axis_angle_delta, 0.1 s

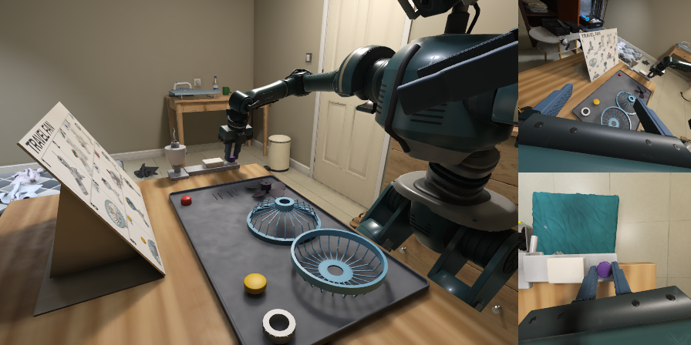R 379 -484 43, 9 -30 -95, -95 -30 1, 26. L 412 286 348, 51 -74 -44, -79 -60 9, 110. Base. Camera 633 472 362, -33 -87 -36, -94 35 2

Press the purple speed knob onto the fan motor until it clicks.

right position: 0.0 -0.1 -0.2; rotation: -0.96 -0.09 -0.28 0.3; gripper: 1.6
left position: 0.0 -0.1 0.0
base: 0.0 0.0 0.0
